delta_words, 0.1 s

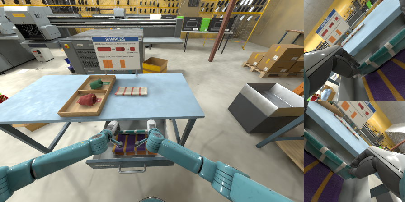R -7 584 367, -1 95 30, -3 -30 95, 1, tips 17 36 124, 22 53 126, 8 51 126. L -222 585 360, -1 95 31, 3 31 -95, 2, tips 14 -34 125, 22 -51 126, 6 -50 126. Base. Head 0 42. Camera 1383, 0 67 74, 100 0 0

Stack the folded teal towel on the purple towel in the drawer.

R right 1 down 7 near 16 tipnear 2 close 1t503536482i497475488m496487493 L right 1 down 7 near 16 tipnear 3 close 2t505463482i496526486m499514492 B500500500 E501499
